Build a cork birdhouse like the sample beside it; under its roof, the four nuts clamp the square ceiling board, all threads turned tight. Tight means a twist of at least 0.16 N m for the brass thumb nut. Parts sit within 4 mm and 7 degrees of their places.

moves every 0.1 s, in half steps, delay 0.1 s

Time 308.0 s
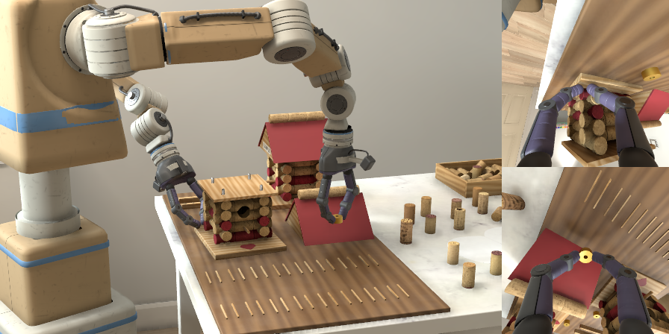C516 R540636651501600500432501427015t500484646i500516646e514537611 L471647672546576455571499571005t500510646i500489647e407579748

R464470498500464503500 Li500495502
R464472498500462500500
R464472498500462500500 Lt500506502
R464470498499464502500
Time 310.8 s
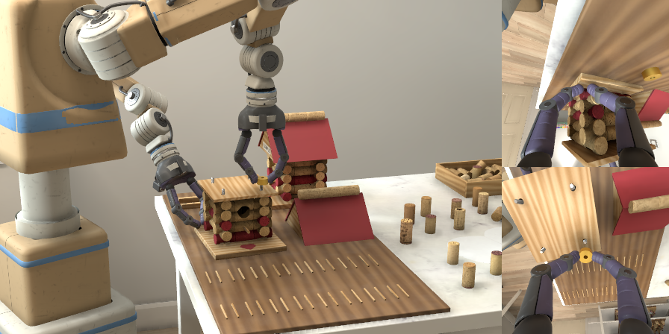C516 R504616651500600500599500513015t500484646i500516646e509515607 L470647672546576455571499571004t500511646i500490647e407579748

R498498499
hold
hold
hold
hold
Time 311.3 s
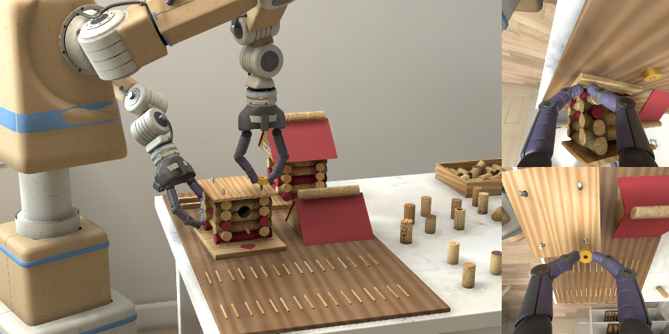C516 R504616651500600500599500515015t500484646i500516646e509515607 L471647672546576455571499571005t500511646i500490647e407579748

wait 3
R500498500
hold
hold
Lt500503502
Li500498502
hold
hold
Li500498501
Lt500502501
hold
hold
R495498514
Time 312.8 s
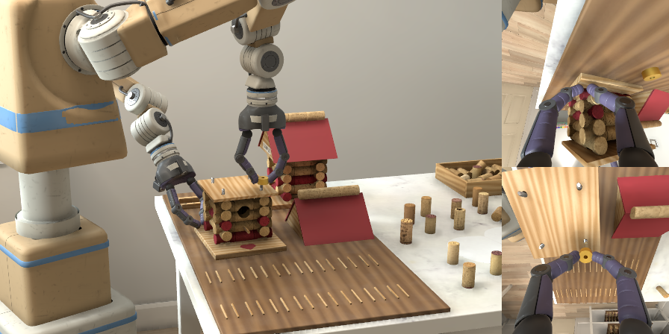C516 R504616651500600500599500515015t500484646i500516646e509515607 L471647672546576455571499571004t500510646i500490647e407579748

R494500525
R494506521 Li500499501
R497510510
R499510502
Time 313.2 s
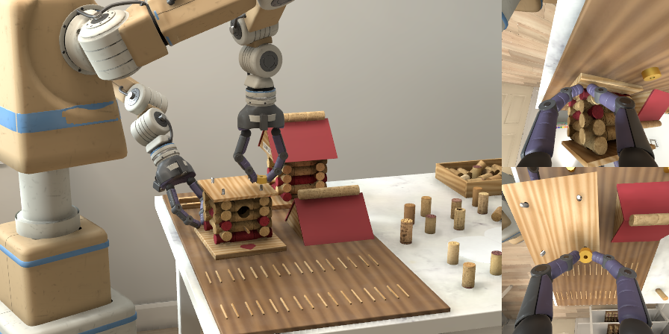C516 R503617655500600500599500515015t500484646i500516646e509516611 L471647672546576455571499571004t500510646i500489647e407579748

R498508499
R498504499
hold
hold
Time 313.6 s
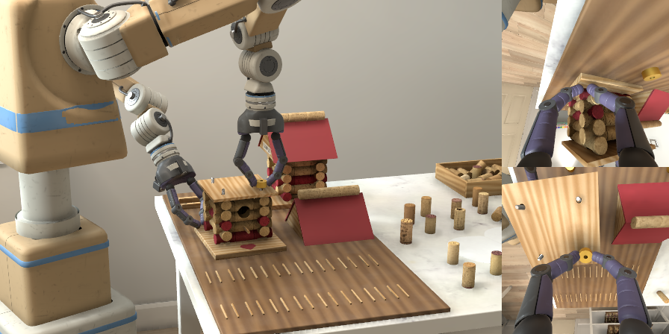C516 R503619655500600500599500515015t500484646i500516646e509517611 L471647672546576455571499571004t500510646i500490647e407579748

hold
R498500499
R498502499
R498504499
R498502499500508500500
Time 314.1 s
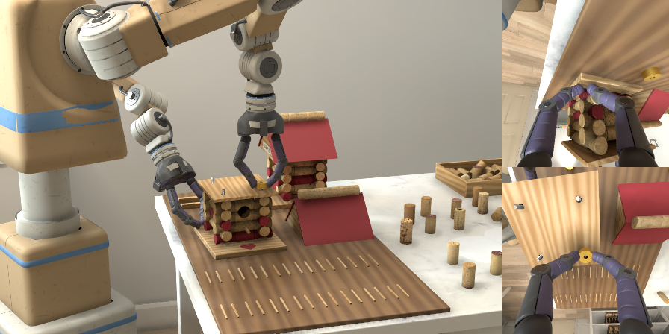C516 R503620655500600500599500515015t500484646i500516646e509518611 L471647672546576455571499571004t500510646i500490647e407579748

R497500500501546498500
R497500500501586498500 Li500500501
R498500499500608500500 Li500500501
R498498499500612500500e505512496 Li500500501
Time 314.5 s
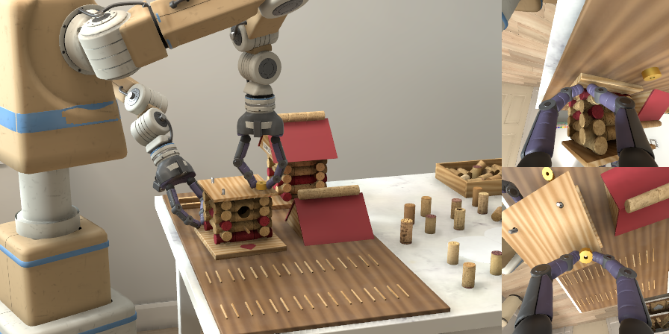C516 R503620655500600500593500463015t500485645i500516646e511520610 L471647672546576455571499571004t500511646i500490647e407579748

R498500499500610500500 Lt500502500i500499500
R498500499500610500500
R498500499500610500500
R498500499501614498500e503512500 Lt500502501
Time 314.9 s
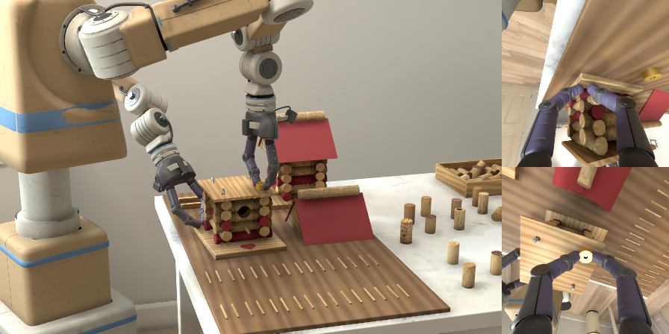C516 R504620655500600500537500407015t500485645i500516646e512523609 L471647672546576455571499571005t500511645i500490646e407579748

R498498499501612498500
R497500500500612500500 Li500500501
R497500500500612500500
R497500498500612500500
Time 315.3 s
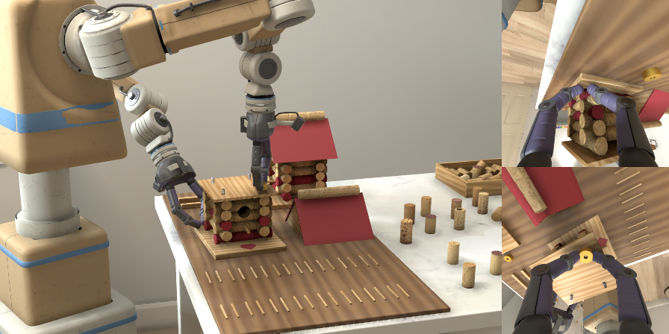C516 R504620655500600500457500410015t500485645i500516646e512525609 L471647672546576455571499571005t500511646i500490646e407579748

R496500499500612500500e503510500
R497500500500610500500 Lt500501502
R497500500500610500500
R496500499500612500500e502510501
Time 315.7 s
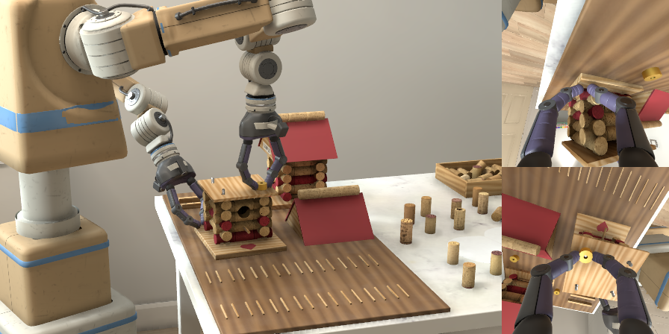C516 R504620655500600500405500470015t500484645i500516646e513528608 L471647672546576455571499571004t500510646i500489647e407579748

R496500499500612500500e498496506
R497500500500610500500 Lt500502501
R497500500500610500500 Li500501500
R497500500500612500500e499502504
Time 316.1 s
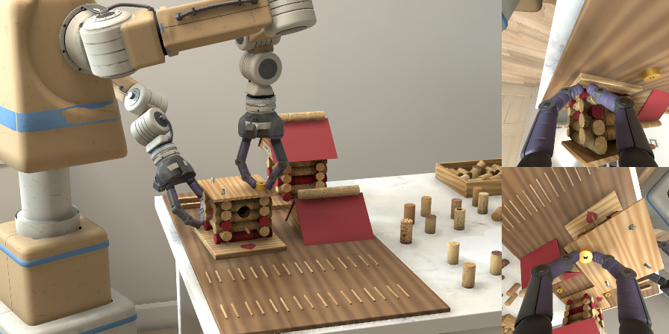C516 R504620655500600500413500549015t500484646i500516646e513529608 L471647672546576455571499571004t500510646i500489647e407579748

R497500500500612500500e498488503
R497500500500612500500 Li500501500
R497500500500610500500
R497500500500612500500e500504503
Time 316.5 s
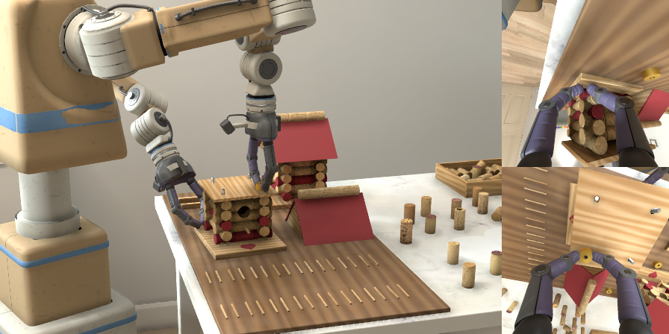C516 R504620655500600500476500597015t500484646i500516646e513528608 L471647672546576455571499571004t500510646i500489647e407579748

R497500500501612498500e499492502 Li500502500
R497500500501612498500
R497500500500612500500
R497500500500606500500
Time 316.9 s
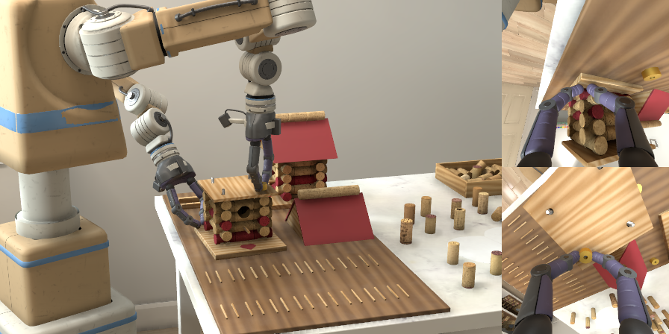C516 R504621655500600500555500583015t500484645i500516646e513529608 L471647672546576455571499571004t500510646i500490647e407579748

R497500500500566500500
hold
R497500500500504500500
hold
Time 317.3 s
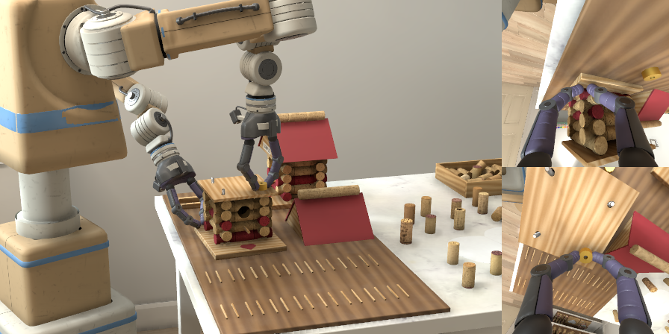C516 R504621655500600500577500563015t500484645i500516646e514530607 L471647672546576455571499571004t500510646i500490647e407579748

Lt500502500
Rt500516493i500476489
R497498500t500505498i500491497
Rt500499500i500501500
R497498500500494500500t500497500i500503500e500490500 Li500501500
R497498500500484500500t500495500i500505500
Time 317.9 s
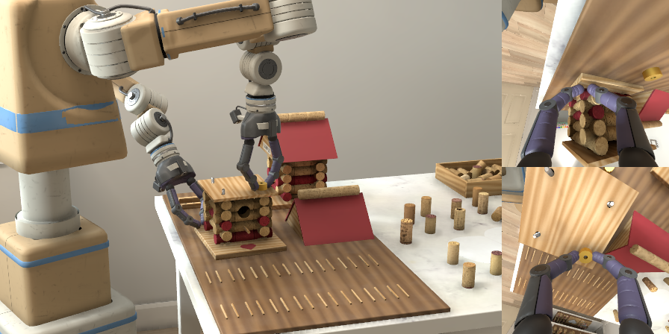C516 R504620655500600500577500564019t500482646i500518646e513529608 L471647672546576454571499571004t500511646i500490646e407579748

R498498499500448500500
R500498500500410500500 Lt500500501
R500496500500392500500
R498496499500390500500t500499500e496486505
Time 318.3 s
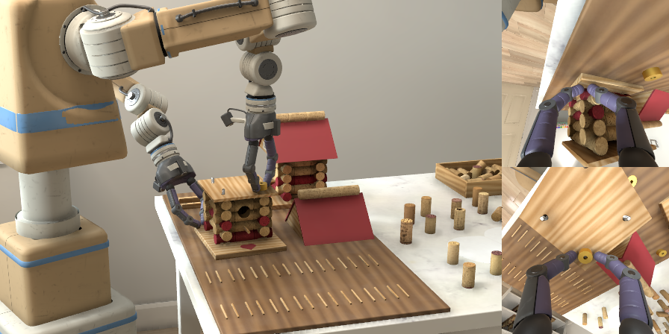C516 R504620655500600500531500595027t500478646i500522646e513528608 L471647672546576455571499571004t500511646i500490646e407579748

R498498499500388500500
R497498500500388500500t500499500i500501500
R497498500500388500500e496484505 Lt500501501i500501500
R498498499500388500500
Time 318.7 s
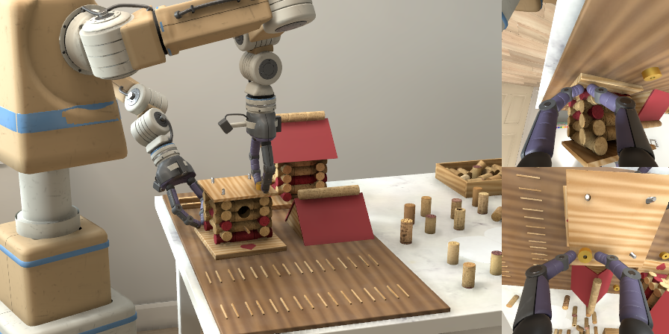C516 R504621655500600500452500587028t500477646i500522646e512525609 L471647672546576455571499571004t500510646i500490647e407579748

R498496499500388500500
R497496500499388502500
R497498500499388502500e494486511
R498498499500388500500
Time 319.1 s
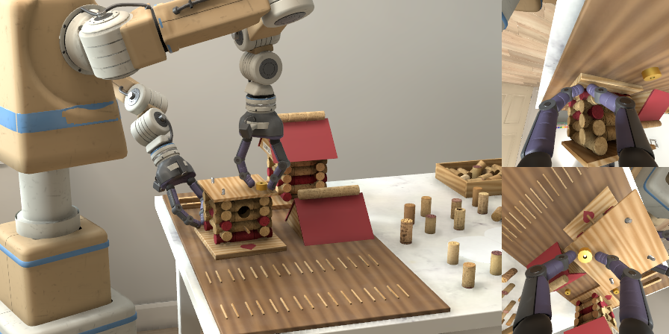C516 R504621655499600499403500524029t500477646i500523646e511522610 L471647672546576455571499571004t500510646i500490647e407579748

R498498499500388500500
R498498499500388500500
R498498499500388500500
R498496499500388500500
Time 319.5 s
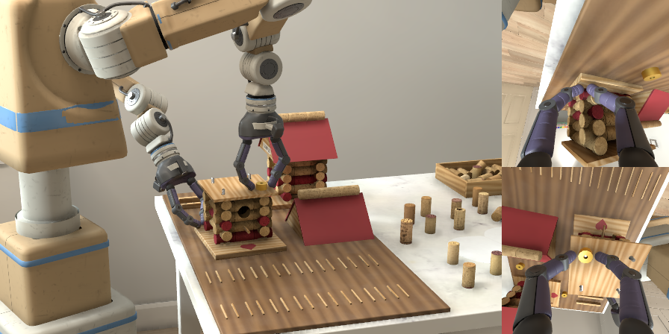C516 R504621655500600499417500444029t500477646i500523646e510520611 L471647672546576455571499571004t500510646i500490647e407579748

R498498499500390500500
R497498500500388500500e501500498
R497498500500388500500e504510498
R498498499500390500500
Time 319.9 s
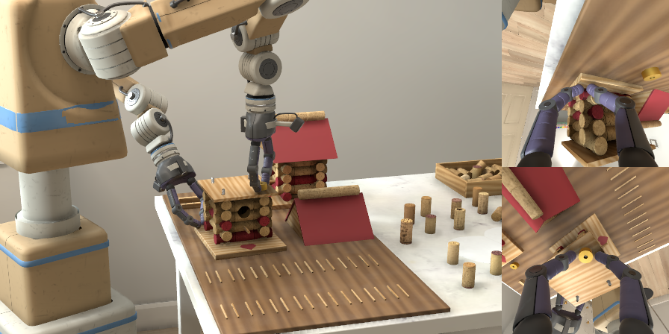C516 R504621655500600500484500401029t500477646i500523646e510520611 L471647672546576455571499571004t500510646i500490647e407579748

R498498499500388500500
R498496499500388500500e502506497
R498496499500386500500 Lt500502501
R498498499500390500500
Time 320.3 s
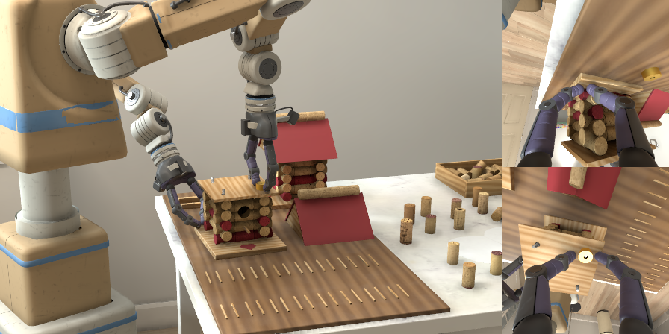C516 R504620655500600500562500422029t500477646i500523646e511520610 L471647672546576455571499571004t500510646i500490647e407579748

R497498500500390500500e500502503
R497498500499388502500
R498498499499388502500
R498498499500394500500
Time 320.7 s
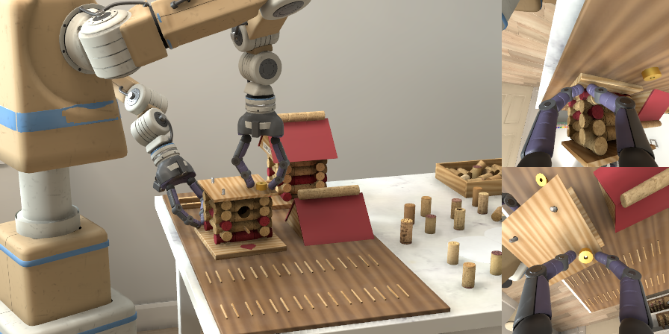C516 R504621655500600500600500491029t500477646i500523646e510519611 L471647672546576455571499571004t500510646i500490647e407579748

R498498499500432500500
R500498500500476500500 Lt500502502
hold
hold
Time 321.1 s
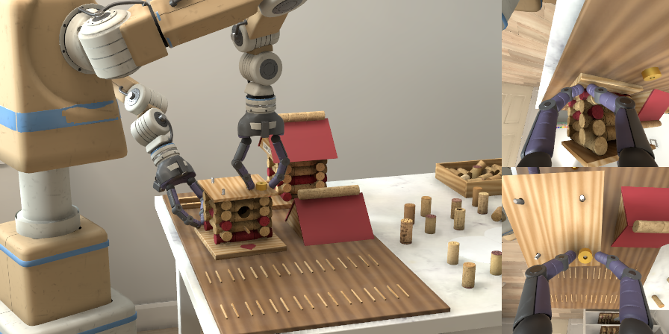C516 R504621655500600500598500522029t500477646i500523646e510518611 L471647672546576455571499571003t500510646i500490647e407579748

R498496499t500504500i500496500
R498496499500502500500 L496510499500500503500
R498496499500504500500t500504500i500496500 Lt500504501
R498496499500514500500t500504500i500496500 Li500500501
R498498499500552500500t500499500i500496500 Li500499500
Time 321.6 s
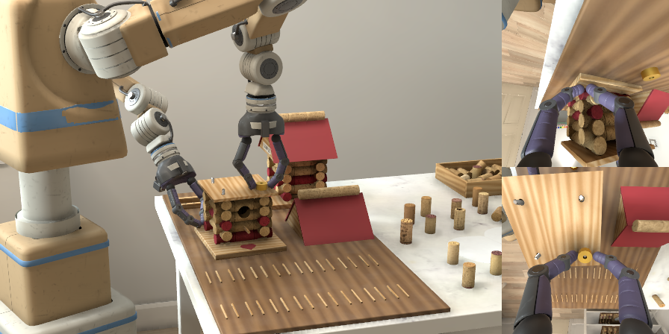C516 R504620655500600500598500519022t500480646i500519646e510518611 L471647672546576455571499571002t500510646i500491646e407579748

R497498500501590498500i500495500
R497498500501608498500t500504499i500496499
R497498498500612500500t500510497i500490496 Lt500504502i500498501
R498498499500612500500t500514495i500483492
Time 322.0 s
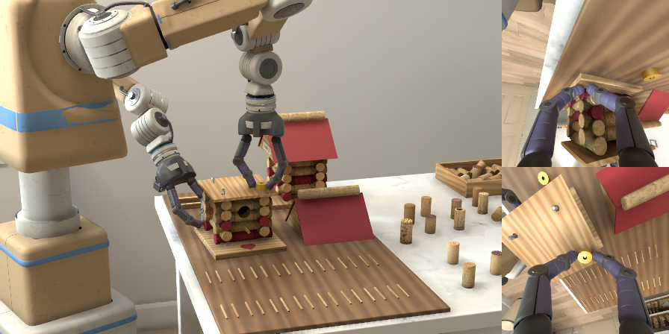C516 R504620655500600500590500456019t500481646i500517647e511522610 L471647672546576455571499571002t500510645i500491646e407579748

R498498499500612500500i500482492e502510501 Li500498501
R497498500500612500500t500513495i500481492
R496496499500612500500 Li500497501
R496496499500610500500
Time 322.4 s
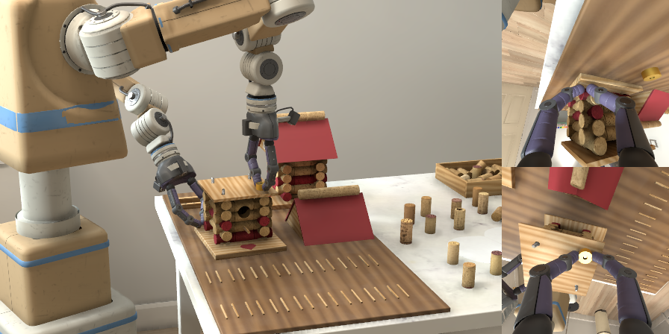C516 R504620655500600500529500404016t500483645i500516646e512524609 L471647672546576455571499571002t500510646i500491646e407579748

R497498500498612499500
R497498500498612499500
R497496500501612498500e500510503 Lt500505502
R497498500501610498500 Li500497502
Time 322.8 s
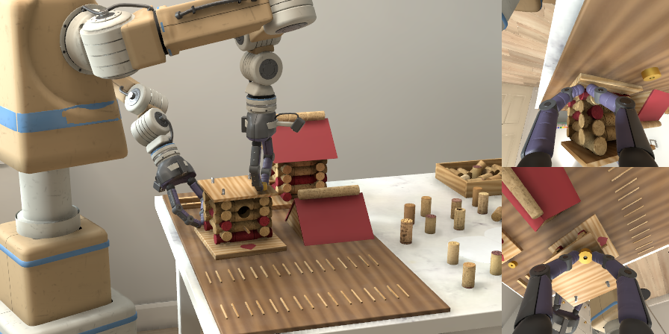C516 R504621655500600500449500414016t500483645i500516646e513527608 L471647672546576455571499571002t500510646i500491646e407579748

R497498500500614500500
R497496500500612500500e498498506 Li500496502
R497496500500610500500e498490503
R497498500500612500500 Lt500505503
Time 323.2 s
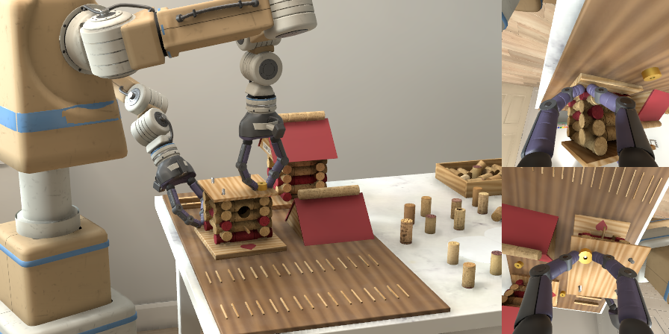C516 R504620655500600500402500479016t500483645i500516646e513527608 L471647672546576455571499571002t500510646i500491646e407579748

R499498502500612500500e500506503 Li500495502
R499496502500614500500e497496508
R499496502501612498500 Lt500505502
R499498502501612498500e501506498 Li500495501
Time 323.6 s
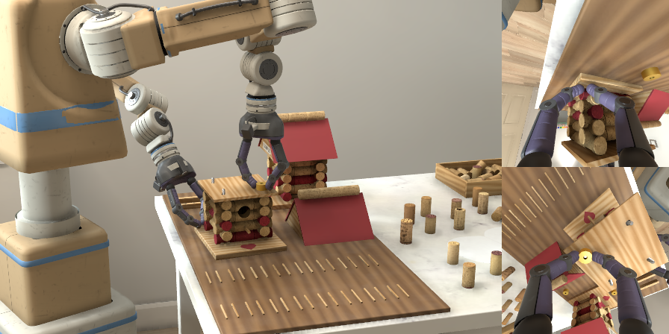C516 R504621655500600500418500557016t500483645i500516646e513528608 L471647672546576455571499571003t500510646i500490647e407579748

R499498502500614500500e498498506
R500496500500614500500e498492503
R500498500500614500500
R498498499500614500500
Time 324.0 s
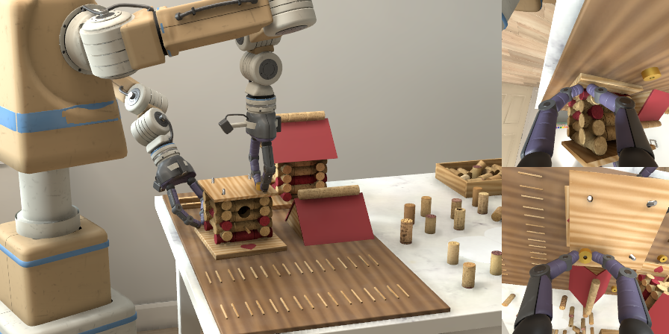C516 R504621655500600500488500599016t500483645i500516646e513528608 L471647672546576455571499571004t500510646i500489646e407579748

R500498500500612500500e500508503
R500498500498614499500e499492504
R498498499500606497500 Li500497502
R498498499501566498500
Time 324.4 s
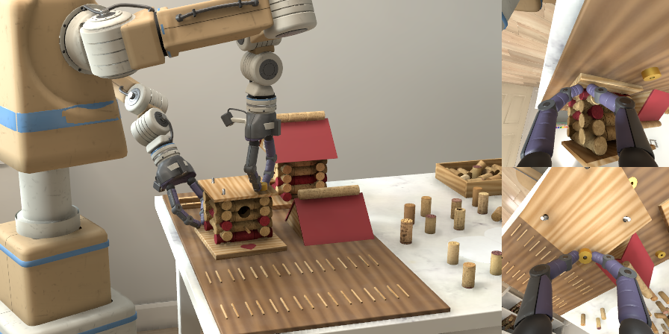C516 R504621655500600500564500576016t500483645i500516646e513528608 L471647672546576455571499571005t500510646i500489647e407579748

Li500498502
R498498499500504500500t500509497i500488495
Rt500505499i500493498
Rt500504499i500494498 L497510500i500497501
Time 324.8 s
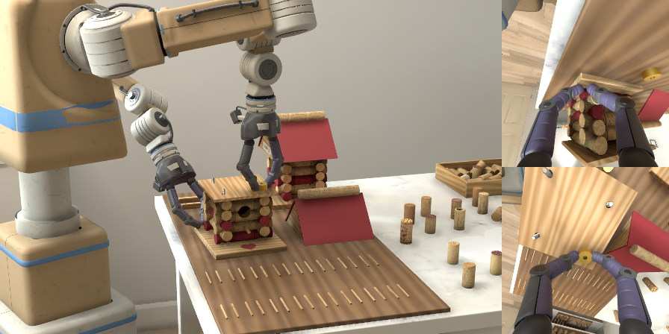C516 R504621655500600500578500562016t500483646i500516646e513529608 L471647672546576455571500571004t500511646i500490647e407579748

Rt500502499i500498499
R498498499500498500500t500499500i500501500
R498498499500496500500t500497500i500503500
R498498499500486500500t500496500i500504500 Li500498501
R498498499500450500500i500503500e498490503
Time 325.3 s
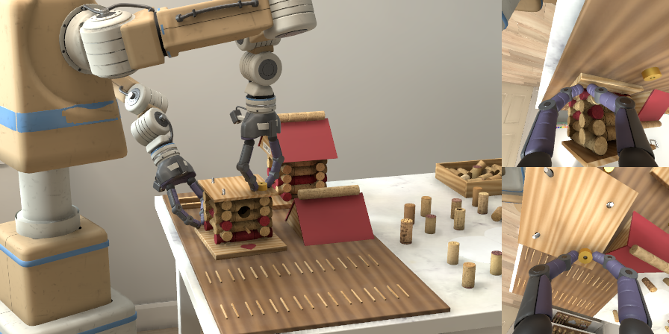C516 R504621655500600500576500565021t500480646i500519646e513529608 L471647672546576455571499571004t500511646i500489647e407579748

R498496499500410500500i500503500
R498496499500392500500t500499500 Lt500504501
R498498499500388500500e496486505
R497498500500388500500t500499500i500501500
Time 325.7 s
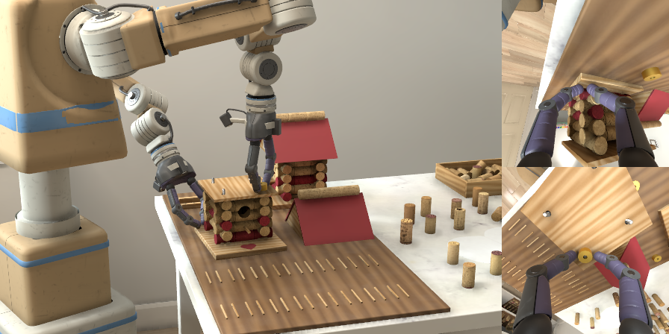C516 R504621655500600500523500597027t500478646i500522646e513526608 L471647672546576455571499571005t500511646i500490647e407579748

R497498500500388500500 Li500498501
R497498500500388500500 Lt500503502
R498496499500386500500e494484508
R498496499500388500500
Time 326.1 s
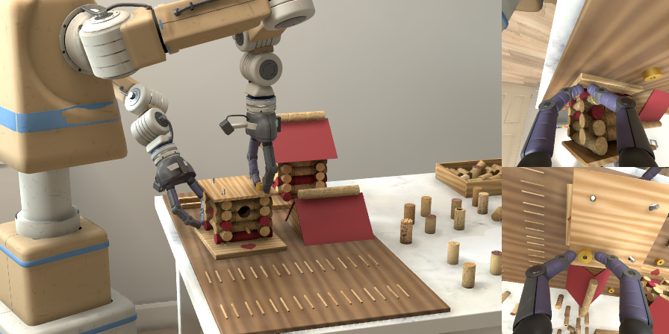C516 R504621655500600500443500582028t500477646i500522647e512523609 L471647672546576455571500571005t500511646i500490646e407579748

R498498499500388500500
R498498499500388500500e492488514 Li500499501
R498498499500388500500
R497498500500386500500e499500504
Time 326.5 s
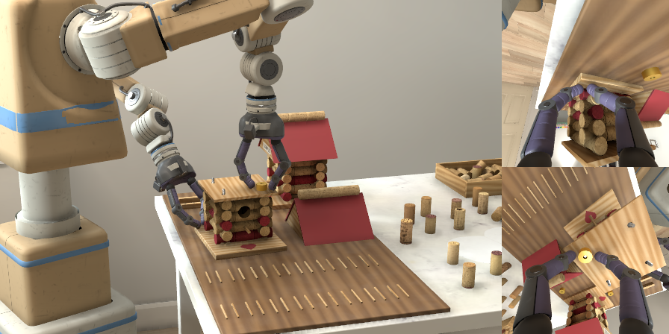C516 R504621655500600500401500514029t500477646i500522647e511520611 L471647672546576455571499571004t500510646i500489647e407579748

R497498500500388500500
R498498499500388500500
R498496499500388500500e499498502
R498496499500388500500 Li500499501
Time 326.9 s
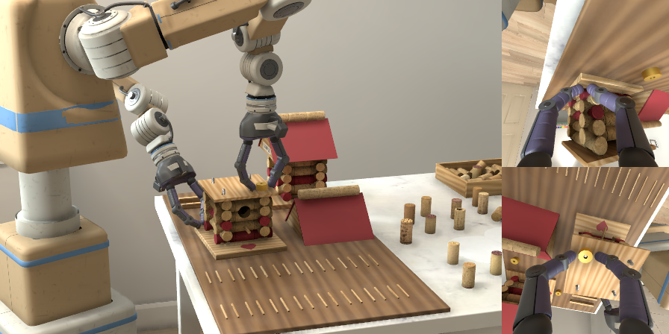C516 R504621655500600500423499436029t500477646i500522647e510520611 L471647672546576455571499571004t500511646i500490647e407579748

R498498499500388500500 Lt500503501
R497498500500390500500e503506500
R497498500500390500500
R498498499500388500500 Li500499501
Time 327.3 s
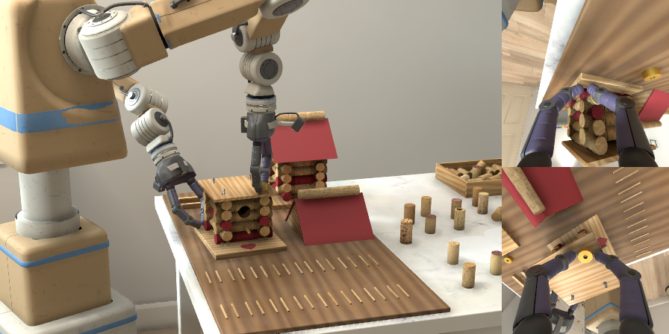C516 R504621655500600500494500400029t500477646i500522647e510520611 L471647672546576455571500571004t500511646i500490647e407579748

R498498499500388500500
R498496499500388500500e504506495
R500496500500388500500 Lt500502502
R498498499500386500500
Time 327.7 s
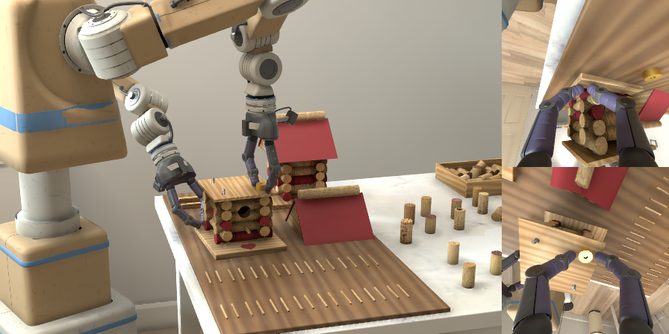C516 R504620655500600500569500428029t500477646i500522647e510520611 L471647672546576454571500571004t500511646i500490647e407579748

R497498500500388500500
R497498500502388501500 Lt500502501
R498498499500394500500
R498498499500432500500
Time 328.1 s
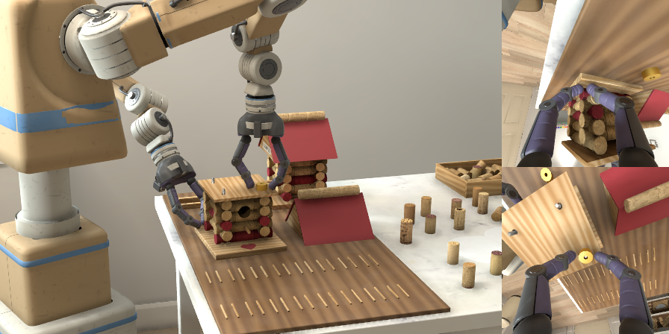C516 R504621655500600500600500502029t500477646i500522647e510518612 L471647672546576455571499571004t500510646i500489647e407579748

hold
hold
Li500500501
Rt500505500i500495500 Li500501500
Li500501500
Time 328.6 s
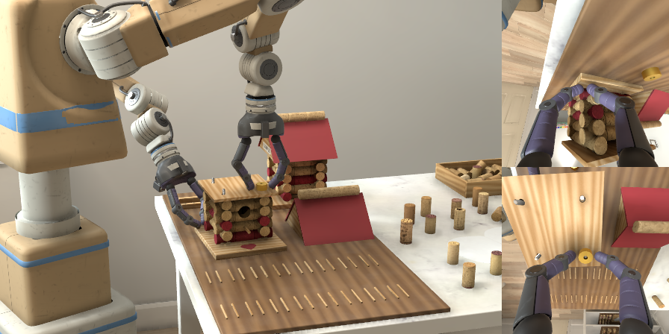C516 R504621655500600500598500522028t500477646i500522647e509518612 L471647672546576455571500571004t500510646i500490647e407579748

R500496500t500505500 Li500500499
R500496500500504500500t500505500i500495500 Li500500499
R498498499500514500500t500500501i500495500
R498498499500550500500t500500499i500498500e500504503 Lt500503501
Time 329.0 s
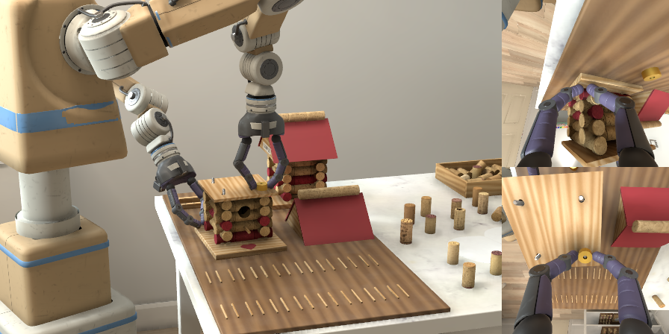C516 R504621655500600500598500519019t500482646i500518647e510518611 L471647672546576455571499571003t500510646i500490646e407579748

R498498499500588500500t500506497i500493497
R498498499500608500500t500512495i500487494
R498498499500612500500t500515495i500481492 Li500500501
R497496500500614497500 Lt500504502
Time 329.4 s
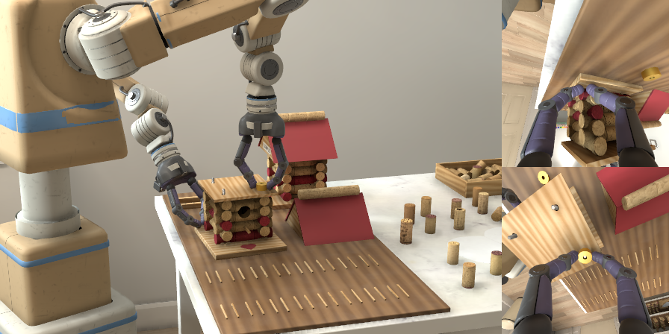C516 R504621655499600500590501457016t500483646i500516646e511520610 L471647672546576455571499571003t500510645i500490646e407579748

R496496499498614499500e504508498
R498498499500610500500
R498498499500612500500t500512495i500481492 Li500499501
R497498500500612500500
